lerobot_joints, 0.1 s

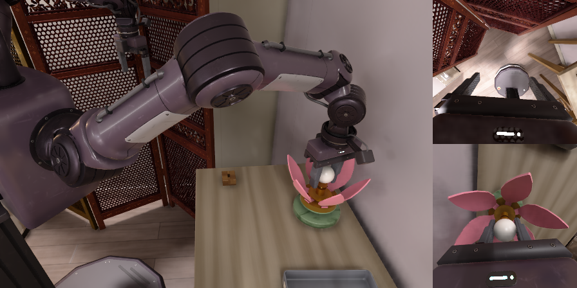R joints -20 132 -6 84 -57 44 -132, 452 -542 110, 4 6 -100, -83 56 0, 41. L joints 150 22 -131 95 -75 52 150, 479 146 237, 0 0 -100, 0 -100 0, 110. Torso joints 544. Base. Camera -110 -655 577, 65 51 -57, 60 -80 -3
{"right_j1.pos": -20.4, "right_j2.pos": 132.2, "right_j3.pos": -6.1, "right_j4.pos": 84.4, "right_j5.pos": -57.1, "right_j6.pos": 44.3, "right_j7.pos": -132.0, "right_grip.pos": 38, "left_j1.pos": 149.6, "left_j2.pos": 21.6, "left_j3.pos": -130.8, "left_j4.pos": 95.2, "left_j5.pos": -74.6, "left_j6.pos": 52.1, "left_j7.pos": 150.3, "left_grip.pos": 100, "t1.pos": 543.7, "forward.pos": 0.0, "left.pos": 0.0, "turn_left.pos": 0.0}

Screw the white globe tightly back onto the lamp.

{"right_j1.pos": -20.6, "right_j2.pos": 132.0, "right_j3.pos": -6.1, "right_j4.pos": 84.5, "right_j5.pos": -56.8, "right_j6.pos": 44.0, "right_j7.pos": -131.8, "right_grip.pos": 32, "left_j1.pos": 149.6, "left_j2.pos": 21.6, "left_j3.pos": -130.8, "left_j4.pos": 95.2, "left_j5.pos": -74.6, "left_j6.pos": 52.1, "left_j7.pos": 150.3, "left_grip.pos": 100, "t1.pos": 543.7, "forward.pos": -0.2, "left.pos": 0.0, "turn_left.pos": 0.0}
